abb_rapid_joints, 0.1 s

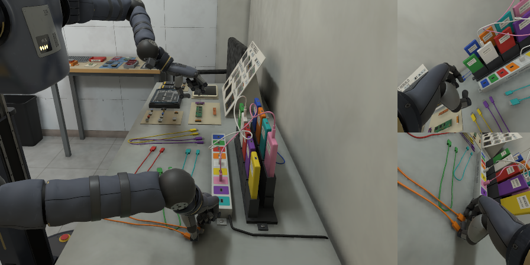R joints 24 41 -37 83 77 -58 -70, 521 -236 739, 17 -4 -98, 21 98 0, 8, tips 16 31 104, 18 64 108, 6 43 74, -10 40 66, -21 39 60. L joints 82 64 -112 132 8 -66 96, 487 225 912, 30 0 -96, -96 0 -30, 12, tips 18 -28 106, 17 -66 108, 6 -43 74, -10 -40 66, -21 -39 60. Torso joints 705. Base. Camera 536 -781 1265, -3 90 -44, 100 4 1
T_ROB_R: MoveAbsJ [24.4,41.4,-36.6,83.4,76.9,-58.0,-69.9], vmax, fine, tool0;
T_ROB_R: g_MoveTo 7.6;
T_ROB_R: Set_thumb [16.5,31.2,104.4];
T_ROB_R: Set_index [17.7,64.4,107.8];
T_ROB_R: Set_middle [6.2,43.2,73.9];
T_ROB_R: Set_ring [-9.8,40.4,66.2];
T_ROB_R: Set_little [-21.5,39.0,59.6];
T_ROB_L: MoveAbsJ [81.7,63.9,-112.2,132.5,8.0,-65.9,96.3], vmax, fine, tool0;
T_ROB_L: g_MoveTo 11.7;
T_ROB_L: Set_thumb [17.6,-28.1,106.1];
T_ROB_L: Set_index [17.2,-66.4,108.1];
T_ROB_L: Set_middle [6.1,-43.1,74.1];
T_ROB_L: Set_ring [-9.7,-40.1,66.2];
T_ROB_L: Set_little [-21.4,-38.7,60.0];
Set_torso [705.2];
Set_base [0.0,0.0,0.0];

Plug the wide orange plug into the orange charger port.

T_ROB_R: MoveAbsJ [24.2,41.1,-36.6,82.5,77.3,-57.7,-70.8], vmax, fine, tool0;
T_ROB_R: g_MoveTo 8.9;
T_ROB_R: Set_thumb [18.0,30.7,107.4];
T_ROB_R: Set_index [17.7,62.4,107.9];
T_ROB_R: Set_middle [6.2,43.2,74.0];
T_ROB_R: Set_ring [-9.8,40.5,66.3];
T_ROB_R: Set_little [-20.9,39.1,60.1];
T_ROB_L: MoveAbsJ [81.9,63.7,-112.2,132.3,8.3,-65.8,96.2], vmax, fine, tool0;
T_ROB_L: g_MoveTo 11.9;
T_ROB_L: Set_thumb [17.6,-27.4,106.8];
T_ROB_L: Set_index [17.1,-67.0,108.1];
T_ROB_L: Set_middle [6.0,-43.4,73.8];
T_ROB_L: Set_little [-21.2,-38.6,60.1];
